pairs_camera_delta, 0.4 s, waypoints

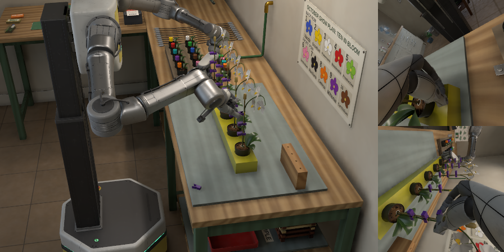R 180 -45 1760, 71 50 49, -20 -53 82, 0, tips 18 42 123, 18 66 124, 7 49 67, -11 47 60. L 86 -214 2347, 15 90 40, 78 -36 52, 0, tips 19 -46 120, 20 -55 121, 7 -49 67, -11 -47 60. Base. Camera 1163, -2 -84 -54

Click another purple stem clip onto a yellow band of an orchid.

R: position x=+26 y=-1 z=+4 rotation rx=-0.1 ry=-0.6 rz=-0.3 thumb thumb_x=+2 thumb_y=+14 thumb_z=-6 index index_x=+2 index_y=-12 index_z=-5 middle middle_x=+0 middle_y=+0 middle_z=+0 ring ring_x=+0 ring_y=+0 ring_z=+0 | L: position x=-1 y=+7 z=+6 rotation rx=-0.5 ry=-0.7 rz=+0.4 thumb thumb_x=+3 thumb_y=-27 thumb_z=-13 index index_x=+6 index_y=+24 index_z=-16 middle middle_x=+0 middle_y=+1 middle_z=+1 ring ring_x=+0 ring_y=+0 ring_z=+0 | base forward=+0 left=+0 turn_left=+0.0
